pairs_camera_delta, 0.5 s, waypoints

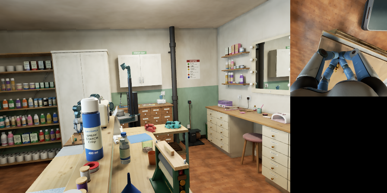R -734 391 1852, 6 99 10, 97 -4 -23, 7, tips 0 -13 156, 13 0 156, 0 14 156, -14 0 156. Base. Camera 564, -6 -99 -10

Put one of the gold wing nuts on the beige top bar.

position x=+43 y=-169 z=+96 rotation rx=-0.3 ry=-9.1 rz=-0.8 grip=-7 thumb thumb_x=+0 thumb_y=+14 thumb_z=-8 index index_x=-19 index_y=+0 index_z=-11 middle middle_x=+0 middle_y=-20 middle_z=-12 ring ring_x=+20 ring_y=+0 ring_z=-12 | base forward=+0 left=+0 turn_left=+0.0
